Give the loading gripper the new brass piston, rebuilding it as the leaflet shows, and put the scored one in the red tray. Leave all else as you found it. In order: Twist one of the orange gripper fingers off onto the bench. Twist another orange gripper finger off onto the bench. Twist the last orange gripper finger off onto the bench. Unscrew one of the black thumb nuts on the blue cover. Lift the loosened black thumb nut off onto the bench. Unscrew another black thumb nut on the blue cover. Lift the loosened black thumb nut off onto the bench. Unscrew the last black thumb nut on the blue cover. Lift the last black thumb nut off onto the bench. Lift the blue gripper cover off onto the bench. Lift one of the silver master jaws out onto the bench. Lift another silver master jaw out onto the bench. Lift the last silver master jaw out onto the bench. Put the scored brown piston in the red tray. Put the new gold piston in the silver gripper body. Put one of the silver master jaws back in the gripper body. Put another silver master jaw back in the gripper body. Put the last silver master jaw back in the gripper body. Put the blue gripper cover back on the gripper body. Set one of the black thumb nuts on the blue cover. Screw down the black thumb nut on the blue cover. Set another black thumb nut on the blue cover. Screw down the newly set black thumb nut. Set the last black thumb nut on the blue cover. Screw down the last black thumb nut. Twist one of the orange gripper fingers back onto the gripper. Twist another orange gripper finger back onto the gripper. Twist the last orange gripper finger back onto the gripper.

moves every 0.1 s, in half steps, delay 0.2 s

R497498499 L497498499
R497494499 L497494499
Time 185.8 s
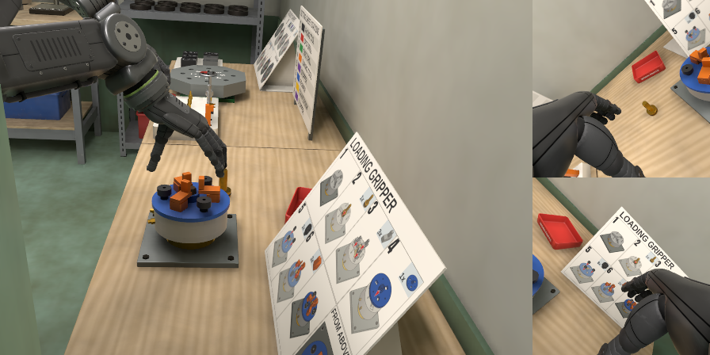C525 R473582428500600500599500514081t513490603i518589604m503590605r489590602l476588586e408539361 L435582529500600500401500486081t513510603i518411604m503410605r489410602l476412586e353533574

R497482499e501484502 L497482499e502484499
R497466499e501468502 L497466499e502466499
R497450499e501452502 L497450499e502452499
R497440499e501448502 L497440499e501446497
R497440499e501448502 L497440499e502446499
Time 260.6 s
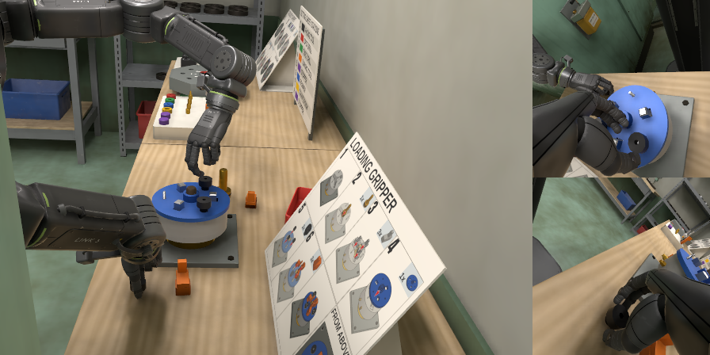C525 R452641433506600503475499597033t512517604i520562605m505563605r492534554l482533549e419560358 L474609488509599514553483583034t513484604i520438605m505438605r492466556l482468550e431548548

Rr500500501
hold
R496492502e501492502 L496510502
R496480502e500486500 L496528502502498499500
R498468501e499482498 L496540502t500495500i500504500m500505500
R498462501e497482495 L496542500
R498466501 L497528499t500495500m500505500
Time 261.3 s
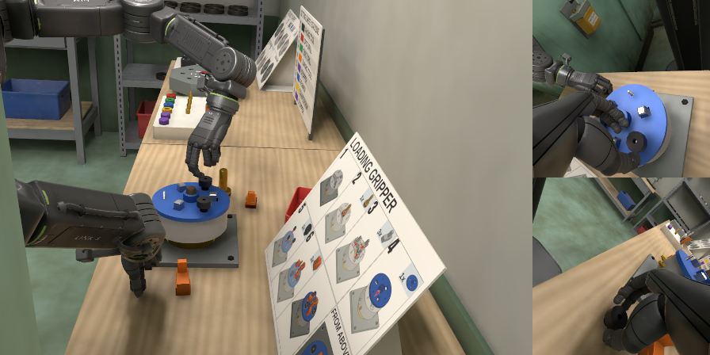C525 R452639433506600503475499597033t512517604i520562605m505563605r492534555l482533550e419558358 L474611488509598515552482583034t513484604i520438605m505438605r492466556l482468550e431549548

Lt500496500i500504500m500504500
L496504502t500499499i500499500m500501499
Lt500493499i500501500m500503499r500500498l500499499
Lt501489497i499503499m500504498l500500498
Lt501490498r500500497l501500498
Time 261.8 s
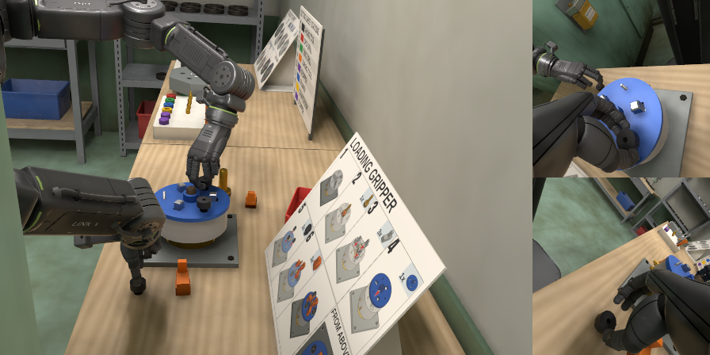C525 R452635433506600503475499597033t512517604i520562605m505563605r492534555l482533550e418556357 L474616488509598515552482583024t513479604i520442605m505443605r492466555l482467549e431551547

L498500501500474500500t501490498i499504500m500505499l501500498
L500500500499426498500r500500498l501500498
Re505502504 L500500500499382498500t501490498m500506499r500500498l500500498e477468551
L501500502499360498500t502488497i500505499m500506498r500500498l500500498
L502498504497356499500t502486496r500500498l500500498
L501500502497362499500i499506498m499507497r500500498e489414501
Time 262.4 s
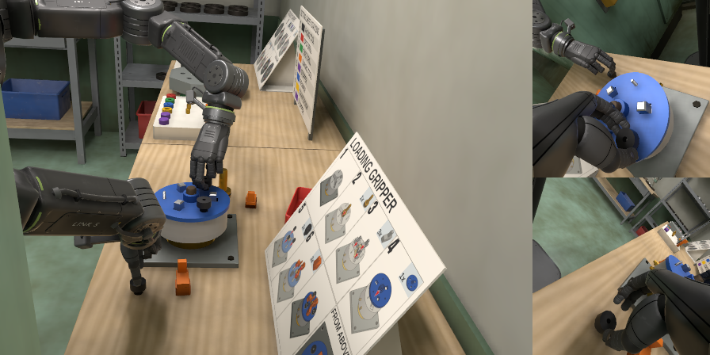C525 R452635433506600503475499597033t512517604i520562605m505563605r492534555l482533550e418556357 L475616488504598518521481596023t512479604i520443605m505444605r492466552l483467546e429549552

L499500503497366499500m499507498r500500498l500499498e496430488
L497500504499368498500r500499498e501464488
L499498503499366498500
L500498504499360498500
L500498504499354498500
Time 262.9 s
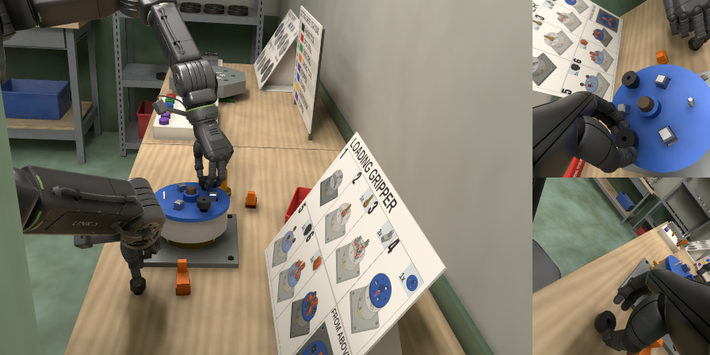C525 R452635432506600503475499597033t512517604i520562605m505563605r492534555l482533550e419556357 L474616488485598512422481560022t512478604i520443605m505444605r492466549l482466544e427535554

L498500505501350497500r499499499l500499500e526504441
L498500505501366497500t501490498i500505499m500505498r500499499e525496432
L499498503501450497500t500497500i500502500m500502500r500500499
L498498501502544499500t500501500i500499500m500499500r500501501l500501500
L497500499503614501500i500498500m500498500r500501501e482496543
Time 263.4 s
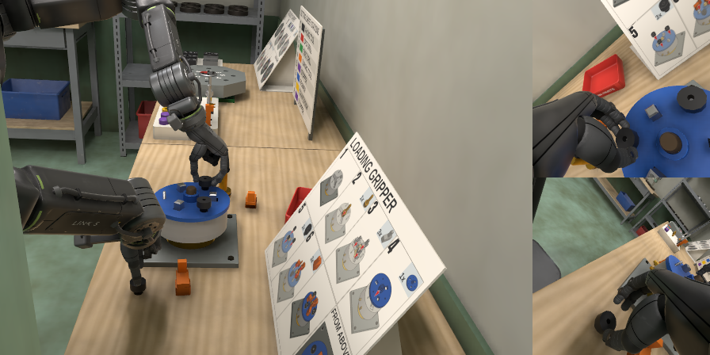C525 R452635433506600503475499597033t512517604i520562605m505563605r492534555l482533550e419556357 L475616488483598494406482471022t513478604i520443605m505444605r492465548l482466543e430535546

L496500500501640502500t500501500i500497500m500498500
L495500498500644500500m500498500e481500542
L496498497499642498500
L498496496499638498500e492542531
L499496498497636499500
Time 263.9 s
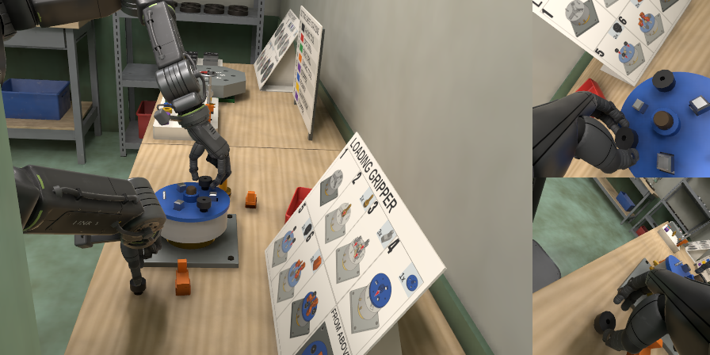C525 R452635433506600503475499597033t512517604i520562605m505563605r492534555l482533550e418556357 L474616488482598507407481533027t513480604i520440605m504441605r492466548l482466543e428534552

L498498501498638501500t500501500m500499500r500500501l501500501
L496498502496644502500t500499500m501501500r500500505l500500504
L494498501496648502500t500496500i500504500m501505500r500501507l500501507
L493498499497648504500
L493498499498588501500i500502500m500500499
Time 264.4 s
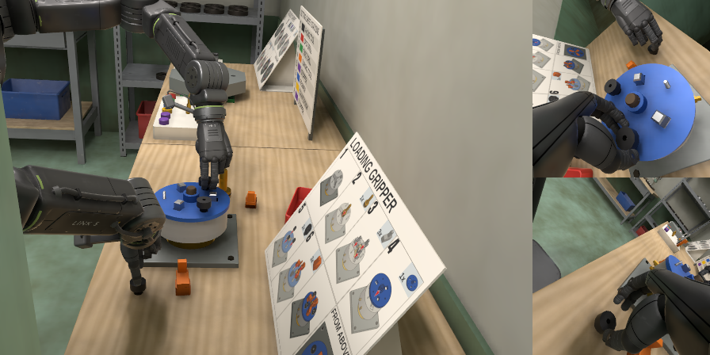C525 R452635433506600503475499597033t512517604i520562605m505563605r492534555l482533550e418556357 L475616489499598519492481598028t513480604i520440605m505440605r492466551l482467546e428549555

L496500500500492500500t500496499m500502499l501500500e500496500
L498500501499406498500t500489497i499503499m500504498r500500498l501499498e484468538
L499498503499364498500t501487496i499505498m500506498
L499498503497356499500t502487496i499506498r500500497l501500498
L501498502497358499500t503487497i499507499m500507498l500500498
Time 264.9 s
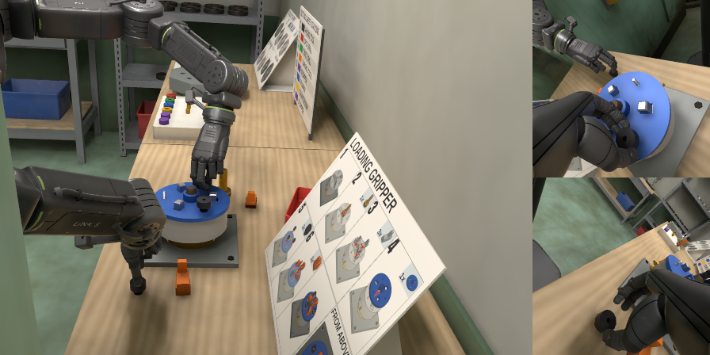C525 R452635433506600503475499597033t512517604i520562605m505563605r492534555l482533550e419556357 L475616488504598519518481596023t512478604i520442605m505443605r492467555l482467549e429550553

L500498500497362499500t503488497i499507499r500500498l500500498e494444501
L498496501499362498500r500500498l500500498
R498498501 L499498503498358496500r500500498l500500498
L499498503498354496500
L499498503500352496500r500500498l500499498
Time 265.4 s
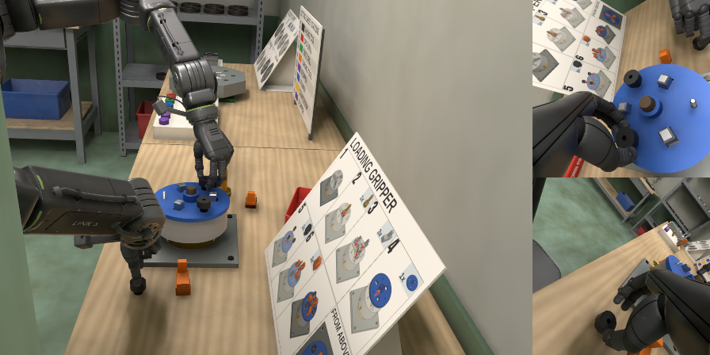C525 R452635433506600503475499597033t512517604i520562605m505563605r492534555l482533550e419556357 L475616488486598513426481564022t512477604i520442605m506443605r492467552l482467546e426539557

L497498504501352497500e528494433
L497498504501370497500e527478423
L498498501501414497500t503487496r500499499l500499499
hold
L499498503502488499500
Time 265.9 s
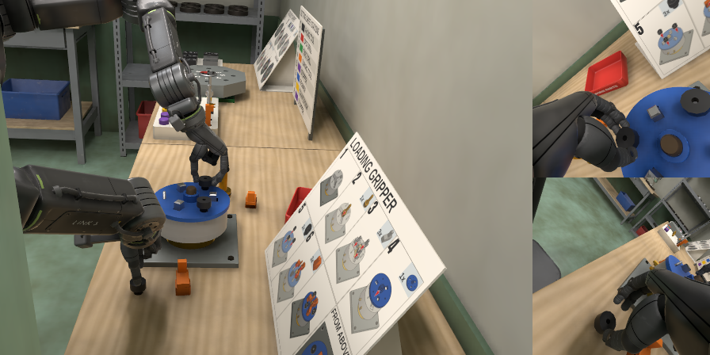C525 R452635433506600503475499597033t512517604i520562605m505563605r492534555l482533550e419556357 L474616489484598492411482458022t512477604i520442605m506444605r492467549l482466544e431536544

Lm499506498r499499499
hold
L500498500500518500500t502492498i500503499m500503499
L500498500500564500500t500498500i500501500m501500500r501500500e489490526
L499498498500608500500t500501500i500499500m501499500r501501501
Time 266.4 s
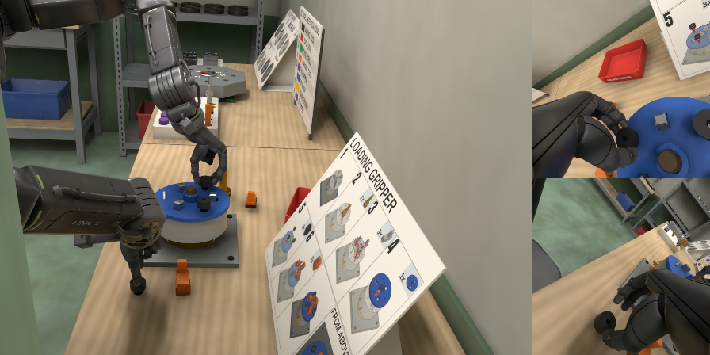C525 R452635433506600503475499597033t512517604i520562605m505563605r492534555l482533550e419556357 L474616489485599491415483449022t513478604i520443605m505444605r492465548l482465543e432535543

L498498496500638500500t499501500i500498500m501498500
L496498497500646500500t499502500i500497500m500498500e478502552
L495498498500644500500m500498500
L496498500498640501500i500499500
L496498497498636501500
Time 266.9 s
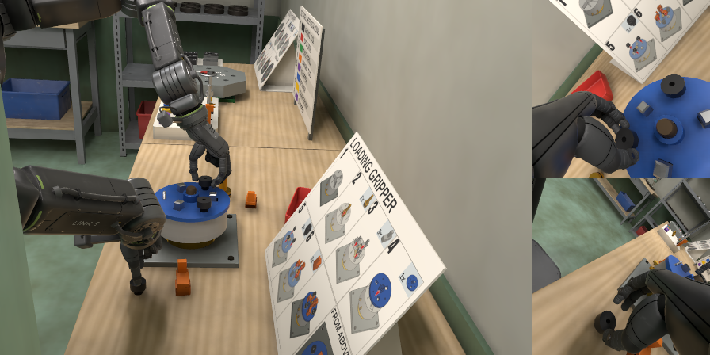C525 R452635433506600503475499597033t512517604i520562605m505563605r492534555l482533550e418556357 L475616488483598507406482529027t513480604i520440605m506441605r492466549l482465543e427534553

L496498497498636501500e497576524
L497498499498638501500
L494500501496644502500t500497500i500502500m500502500r499500507l500502507
L494500501496648502500t500495500i500504500m500505500
L493500499496638502500i500504500e529546439
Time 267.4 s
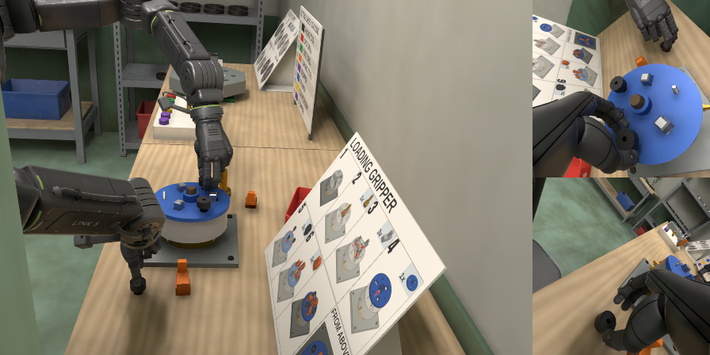C525 R452635433506600503475499597033t512517604i520562605m505563605r492534555l482533550e418556357 L475616488496598519476480595029t512481605i520440605m506440605r492466549l482465543e427547556

L496498500498560501500t500499500i500501500m500501500
L497498499500464500500t500493498i500502499m500502499r500500499l501500499
L499498503499390498500t501487496i499504499m500504498r500500497l501500498e482468543
L499498503499360498500t501484496i499506499m499505498
L499496503497356499500t503486496l501500498
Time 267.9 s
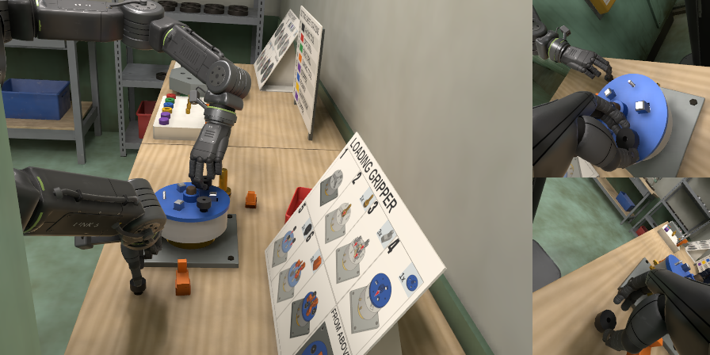C525 R452635432506600503475499597033t512517604i520562605m505563605r492534555l482533550e418556357 L475616488504598518522481596024t512478605i520442605m506443605r491466555l482467550e429551554

L500498500497360499500t503486496i499508498m500507497r500500498l501500498
L500498500499362498500r500500498e496452497
L498498501499360498500m500507498r500500498l500500498
L499496503498356496500
L499496503500354496500r500500498l500500498
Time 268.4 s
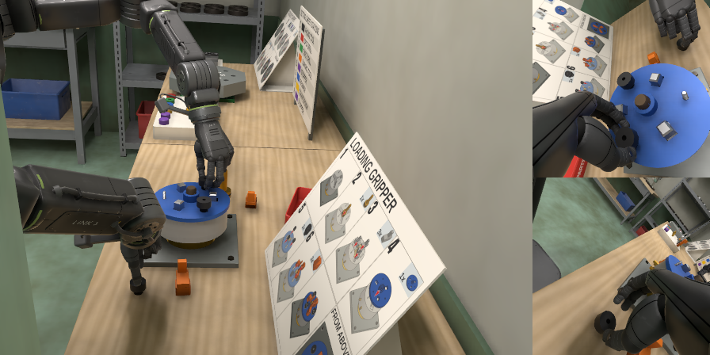C525 R452635433506600503475499597033t512517604i520562605m505563605r492534555l482533550e419556357 L475616489488598514436481574022t511477604i520442605m506443605r492466552l483467547e426540557

L499496503500352496500e527494443
L499498503501352497500t503487496e530480423
L499498503501412497500t501494498i500503499m500503499e520472440
L500498500501508497500t499500500i500499500m500499500r500500501l500500501e502476486
L499496498502592499500t500501500
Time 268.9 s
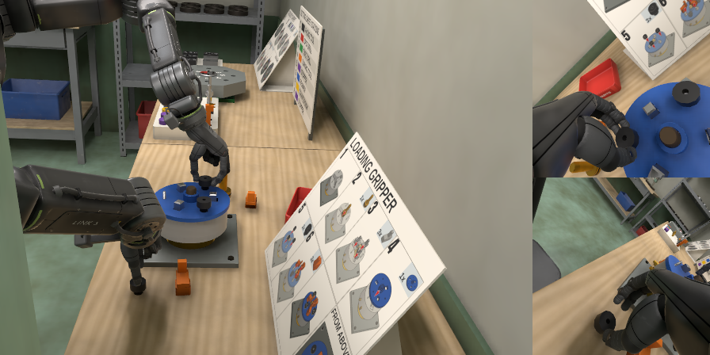C525 R452635433506600503475499597033t512517604i520562605m505563605r492534555l482533550e419556357 L474616488483598494407482468022t512477604i520442605m505443605r492467549l482467544e431537546

L497498499502634499500t501501500i500498500m500498500e478490548
L497498499500644500500t500501500i500497500m500498500
L497498499500642500500i500498500
L497496499497638499500
L497496499497636499500i500501500
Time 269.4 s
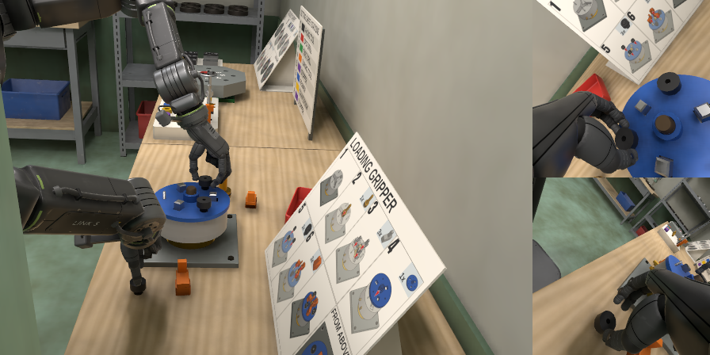C525 R452635433506600503475499597033t512517604i520562605m505563605r492534555l482533550e419556357 L474616488482598506405482525026t512480604i520440605m505441605r492467550l482467545e428534552

L497498499497638499500t500502500r500500501l500500501
L496500500498642501500t501502500r500500502l500500502
L494500501498646501500t501496500i500502500m500504500r500499505l500500505e519570472
L493498499496648502500i500504500m500505500
L493498499496620502500m500502500
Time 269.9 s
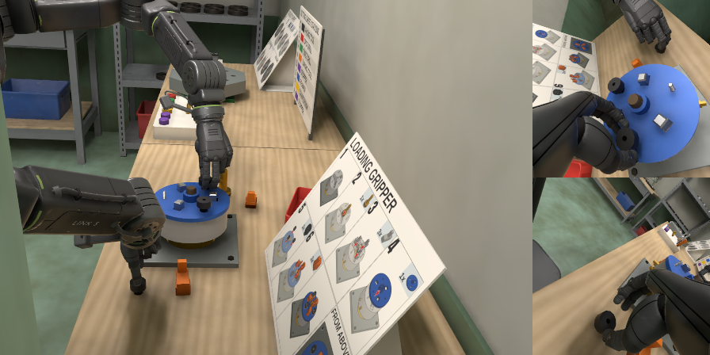C525 R452635433506600503475499597033t512517604i520562605m505563605r492534555l482533550e418556357 L475616488495598519473481594028t512481604i520440605m505440605r492467551l482467546e427544556

L495498498498532501500t500499500i500501500r500500501e509508482
L498498501499440498500t500493498i500501500m500502499r500500499l500500499
L501498502501376497500t500486496i499504499m500505498r500500497l501500498
L501498502499358498500t501485496i499506499m500506498e480440535
L501498502497356499500t502486496i499508498m500508497l501500498
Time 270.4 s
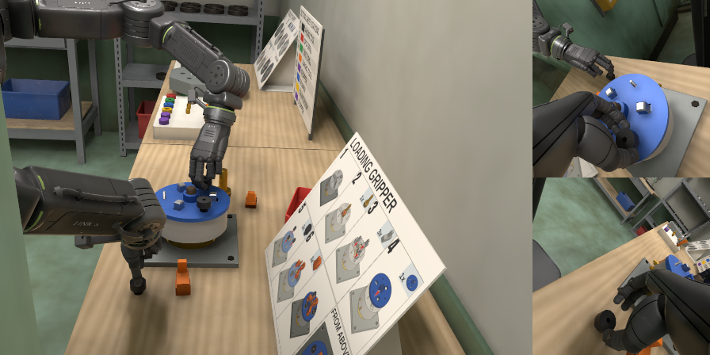C525 R452635433506600503475499597033t512517604i520562605m505563605r492534555l482533550e419556357 L475616488505598518526482595024t513479605i520442605m505442605r492466555l482467550e429550552

L501498502497360499500r500500498l501500498e493430499
L499498503497362499500m500508498r500500498e498472496
L499498503499360498500r500500498l500500498
L500498504498356496500
L500498504500354496500t503487496r500500498l500500498
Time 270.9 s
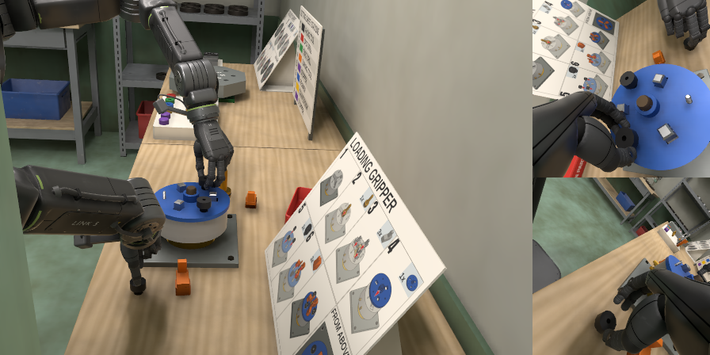C525 R452635432506600503475499597033t512517604i520562605m505563605r492534555l482533550e419556357 L474616488486598512424481562022t511477604i520443605m505443605r492466551l483467547e427538556

L500498504501352497500e527500440
L497498504502356499500e531484421
L497498504502394499500t502485496r500499498l500499498e523476432
L496496502502442499500
hold
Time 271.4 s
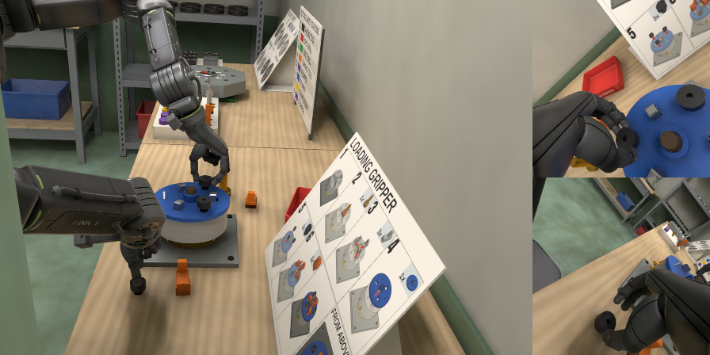C525 R452635433506600503475499597033t512517604i520562605m505563605r492534555l482533550e419556357 L475616488483598495406482472022t512478604i520443605m505444605r492466549l483467545e430537548

hold
L499498503t503485496r499499499l500499500
L498498501500506500500t503488497i499505499m500505498
L498498501500544500500t501495499i500502499m500502499r500499500
L500498500500592500500t500501500i500499500m500499500r501501501l500501500e484496542
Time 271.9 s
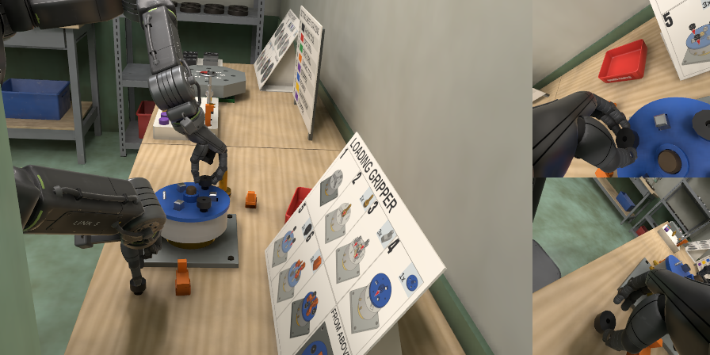C525 R452635433506600503475499597033t512517604i520562605m505563605r492534555l482533550e419556357 L475616488485599491415483449022t512478604i520443605m505444605r492465547l482466543e432535543

L499498498500630500500i500499500m500499500
L497498499500644500500t499502500i500498500m500498500r500501500e476496553
L496498497500644500500t499502500i500497500m500497500
L496498497498640501500
L496498497498638501500i500499500
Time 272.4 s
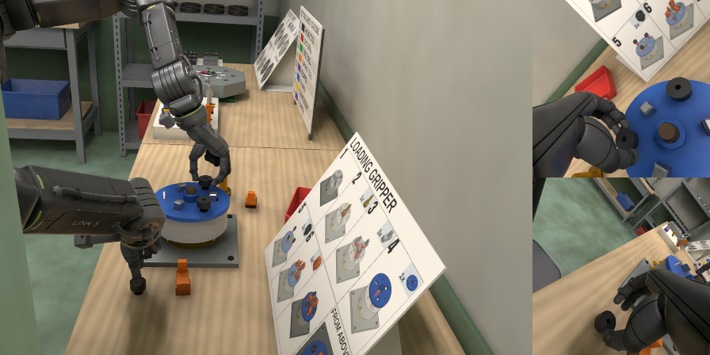C525 R452635433506600503475499597033t512517604i520562605m505563605r492534555l482533550e419556357 L475616488482598503402482510026t512480604i520442605m505442605r492465548l482466543e429534551

L497498499497636499500r500500501l500500501
L496498500497638499500r500501502l501501502
L496498500496642502500t501500500r500501505l501501504
L493500499497646504500t501495500i500504500m500505500r500500507l500501506e522566464
L493500499497648504500l500500505
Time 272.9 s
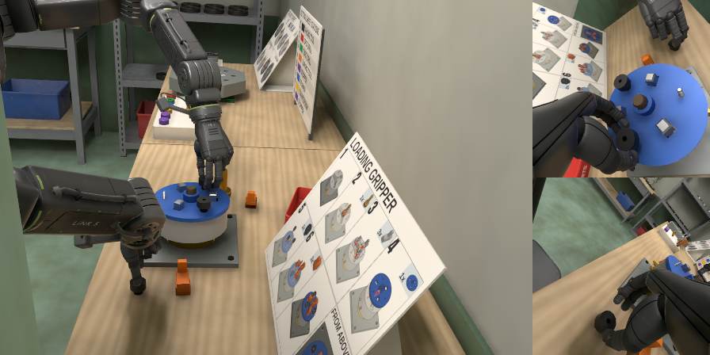C525 R452635433506600503475499597033t512517604i520562605m505563605r492534555l482533550e418556357 L475616488494598518459481589029t512482604i520440605m505440605r492466549l482467544e427542557

L493498499498596501500m500502500
L497498499497502499500t500498499i499500500m500501499
Re500502500 L498498501499416498500t500491497i499502499m500503498r499500498l500500499e484474533
L499498503500368500500t500485496i499505499m500506498l501500498
L499498503499356498500m500506498
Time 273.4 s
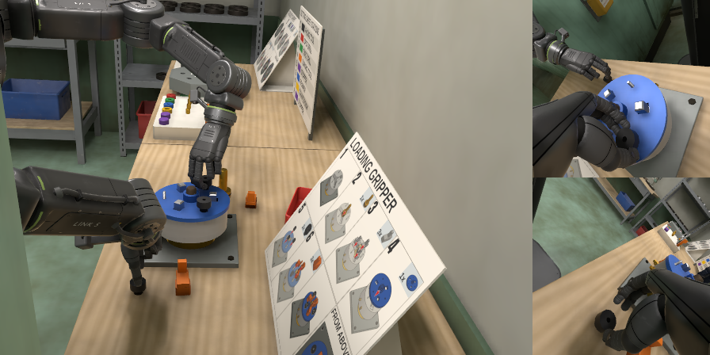C525 R452635432506600503475499597033t512517604i520562605m505563605r492534555l482533550e419556357 L475616488506598517536482592024t513479605i520442605m505442605r492466555l482467550e430551551

L500496500497358499500t503487497i499507499m500507498r500500498l501500498e489422508
L498498501497362499500r500500498l501500498e495442498
L498498501497362499500i499507498r500500498l500500498e500480496
L499498503499358498500r500500498l500500498
L499498503500354496500
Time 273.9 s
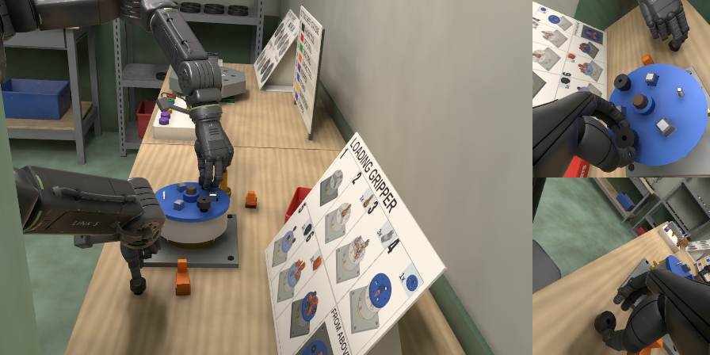C525 R452635433506600503475499597033t512517604i520562605m505563605r492534555l482533550e418556357 L475616488489598515442481579022t511477604i520442605m505443605r491466552l483467547e427538556

L499498503500352496500t504487497r500500498l500500498e524500451
L499498503500350496500e528490433
L499496503501380497500t502491498i499504499m500504499e525474428
L498496501502468499500t500498500i500501500m500501500r500500501l500500501e509472466
L499498498502560499500t500500499i500499500m500499500
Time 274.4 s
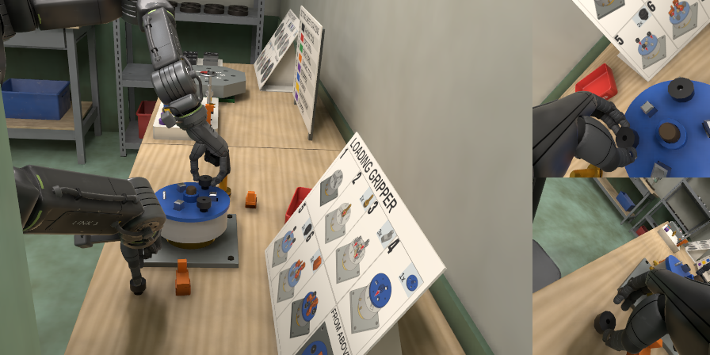C525 R452635433506600503475499597033t512517604i520562605m505563605r492534555l482533550e418556357 L475616489482598497403482486022t512477604i520443605m505443605r492466550l482467545e429538550

L499498498502622499500t500501500i500498500m500498500e480492544
L497498499500642500500t500501500i500497500m500498500
L496498500500644500500t500501500i500498500m500498500e479500542
L497498499500640500500i500501500
L497498499497638499500i500501500
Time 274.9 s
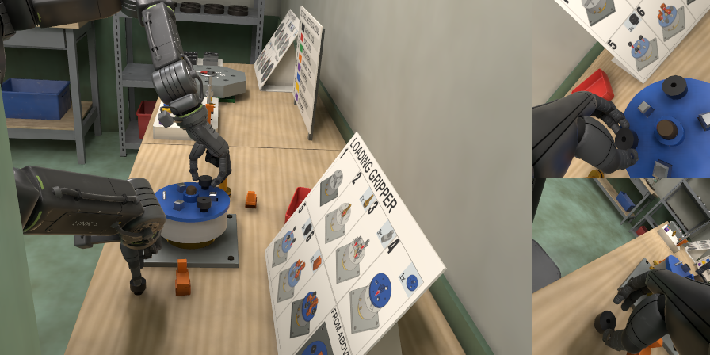C525 R452635433506600503475499597033t512517604i520562605m505563605r492534555l482533550e418556357 L474616488482598506405481527027t512480604i520440605m505441605r492466551l482467546e428534553

L496496497497636499500
L496498500497640499500
L496498500498644501500t501499500m500501500r500500505l501500504
L494500501497648504500t501496500i500504500m500505500e522562459
L493500499497642504500i500499500
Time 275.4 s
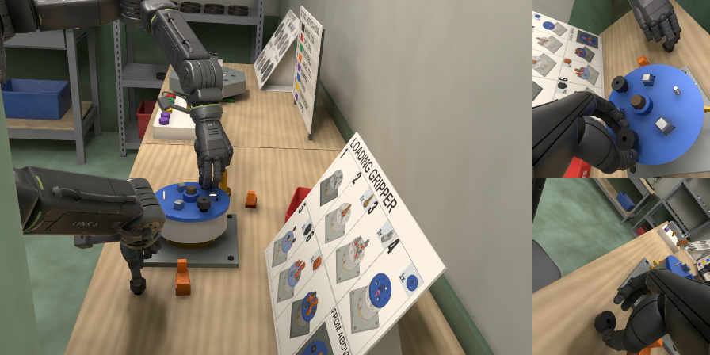C525 R452635433506600503475499597033t512517604i520562605m505563605r492534555l482533550e418556357 L475616488496598519474481595028t512480604i520440605m505440605r492466551l482467546e427546556

L495498498498570501500i500501500m500501500l500500501
L497498499499474498500t500492498i499503499m500502498r500500498l500500499e495494512
L501498502499396498500t500485496i499506499m500504498l500500498
L499498503499362498500t501486496m500505498e478444541
L501498502497356499500t503486496i499507498m500506498r500500498l501500498
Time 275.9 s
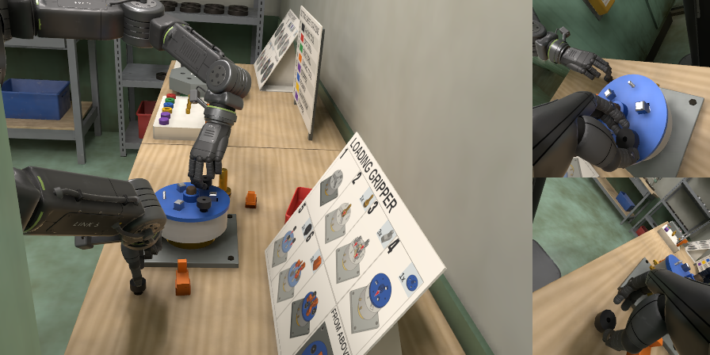C525 R452635433506600503475499597033t512517604i520562605m505563605r492534555l482533550e418556357 L475616488505598518524481595023t513478604i520442605m505443605r492466555l482467549e429549553

L500498500497358499500m500507498r500500498l501499498
L498498501497362499500i499508498r500500498e497440490
L498498501499366498500r500500498l500500498
L499498503499364498500
L499496503500358496500i499507499r500500498l500500498
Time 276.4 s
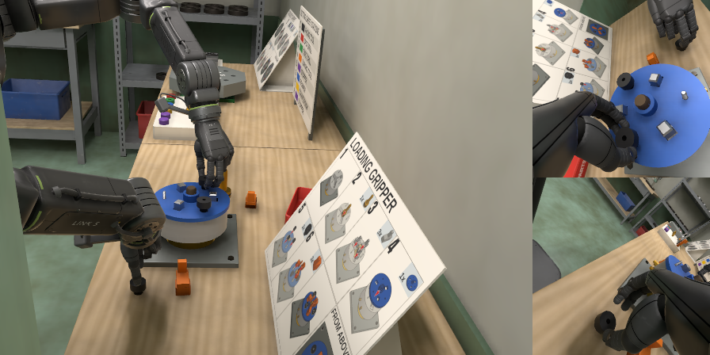C525 R452635433506600503475499597033t512517604i520562605m505563605r492534555l482533550e418556357 L475616488487598513429481568022t512477604i520442605m506443604r492466552l483466546e427535555

L499496503500354496500
L499498503501352497500t504486496r500499498e528502433
L499498503501374497500
L499498503502420499500
L498498501502464499500
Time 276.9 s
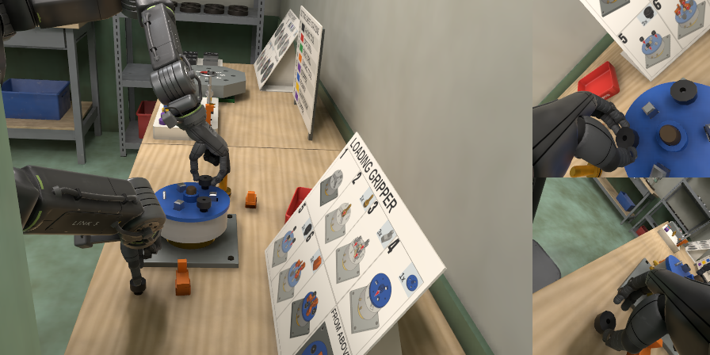C525 R452635433506600503475499597033t512517604i520562605m505563605r492534555l482533550e418556357 L474616488482598496403482482022t512477604i520442605m506443604r492466549l482467544e430535548

Lr500499499l500499499
hold
hold
L500498500503548501500t502492498i500504499m500503499e491490518
L501498497501598502500t500499500i500501500m500501500l500501501
